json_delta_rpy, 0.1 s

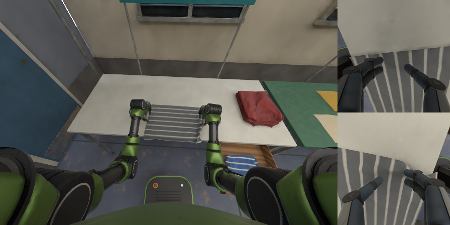R 564 -259 844, -4 -1 -100, -99 -13 4, 44, tips 0 -31 146, 12 30 147, -12 30 147. L 599 169 844, -4 1 -100, 95 -31 -4, 44, tips 0 31 145, 12 -30 147, -12 -30 147. Base. Head 0 55. Camera 106 0 1612, 57 0 -82, 0 -100 0

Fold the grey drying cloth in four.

{"right": {"position": {"x": 0.6, "y": -0.8, "z": -7.3}}, "left": {"position": {"x": -0.4, "y": -1.1, "z": -7.3}}}
